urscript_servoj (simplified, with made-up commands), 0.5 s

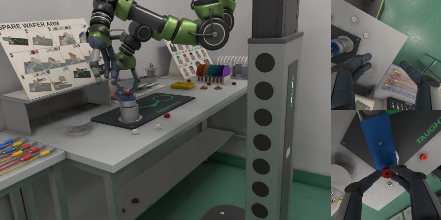R joints -60 16 79 -10 -56 -164, 371 250 122, 0 0 -100, -69 -73 0, 16, tips 0 -17 146, 12 16 146, -12 17 146. L joints 40 -14 131 -38 -99 -121, 263 459 230, 0 0 -100, -36 93 0, 62, tips 0 40 146, 12 -39 146, -12 -39 147. Torso joints 816. Base. Camera -429 1112 403, 56 -77 -30, -82 -57 -6
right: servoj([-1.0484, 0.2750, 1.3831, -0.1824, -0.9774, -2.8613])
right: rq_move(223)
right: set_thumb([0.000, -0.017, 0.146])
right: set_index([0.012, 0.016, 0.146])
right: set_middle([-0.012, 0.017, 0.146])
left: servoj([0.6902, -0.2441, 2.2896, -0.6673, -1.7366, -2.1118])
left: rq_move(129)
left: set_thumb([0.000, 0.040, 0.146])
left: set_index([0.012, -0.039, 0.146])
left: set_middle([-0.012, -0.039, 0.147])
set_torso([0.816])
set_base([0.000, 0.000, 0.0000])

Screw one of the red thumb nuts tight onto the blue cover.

right: servoj([-1.0706, 0.2913, 1.3336, -0.3283, -0.9980, -2.6189])
right: rq_move(254)
right: set_thumb([0.000, -0.008, 0.143])
right: set_index([0.012, 0.008, 0.144])
right: set_middle([-0.012, 0.009, 0.143])
left: servoj([0.6906, -0.2423, 2.2874, -0.6671, -1.7365, -2.1121])
left: rq_move(128)
set_base([0.000, 0.000, -0.0001])
